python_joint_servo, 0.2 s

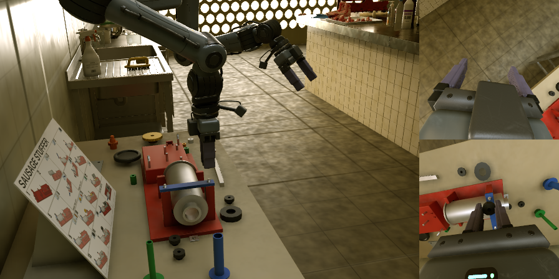R joints 75 43 -112 102 -61 -17 -78, 405 -230 186, 0 0 -100, 70 -71 0, 28. L joints -15 6 1 125 -2 -70 1, 466 275 288, 64 6 -77, -3 -99 -10, 94. Torso joints 666. Base. Camera 976 -1061 643, -52 77 -37, 84 55 -4
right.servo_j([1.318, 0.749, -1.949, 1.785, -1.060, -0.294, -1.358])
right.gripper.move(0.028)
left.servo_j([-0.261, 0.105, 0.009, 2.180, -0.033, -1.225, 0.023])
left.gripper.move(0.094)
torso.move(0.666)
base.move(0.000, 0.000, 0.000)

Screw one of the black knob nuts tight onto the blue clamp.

right.servo_j([1.299, 0.738, -1.954, 1.755, -1.039, -0.297, -1.376])
right.gripper.move(0.015)
left.servo_j([-0.261, 0.104, 0.010, 2.180, -0.033, -1.225, 0.023])
